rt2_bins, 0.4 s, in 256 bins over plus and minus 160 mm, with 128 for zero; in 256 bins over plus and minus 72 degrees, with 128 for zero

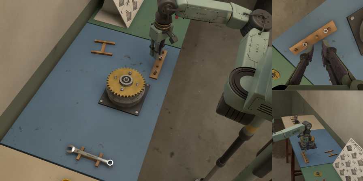R 590 -209 84, 0 1 -100, 40 92 0, 21. Base. Camera 337 621 903, 23 -57 -79, -89 -46 8

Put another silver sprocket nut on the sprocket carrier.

0 124 97 115 128 127 133 210 128 128 128
